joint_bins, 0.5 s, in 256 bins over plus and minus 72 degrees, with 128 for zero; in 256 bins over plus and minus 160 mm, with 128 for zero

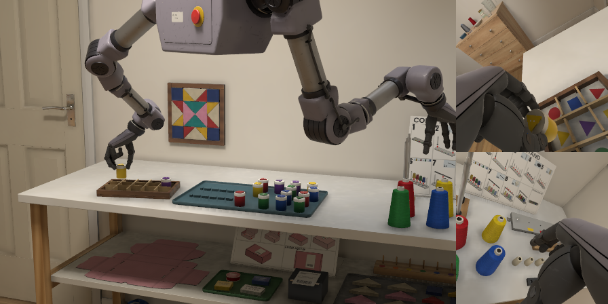R joints 18 -1 95 -1 -76 0, 576 -267 262, 0 0 -100, 100 0 0, 96, tips 15 -12 123, 26 105 124, 5 106 125, -16 106 122, -40 102 103. L joints -37 53 82 32 -77 146, 92 691 108, 0 0 -100, 78 -62 0, 30, tips 14 -23 125, 22 -69 126, 5 -68 125, -12 -43 55, -28 -40 51. Torso joints 738. Base. Camera -960 -1298 610, 60 78 -20, 79 -61 0

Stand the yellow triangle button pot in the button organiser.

128 128 128 128 128 128 255 128 128 128 128 128 128 128 128 128 128 128 128 128 128 128 139 118 115 118 130 119 41 128 128 128 128 128 128 128 128 128 128 128 128 128 128 128 128 128 128 128
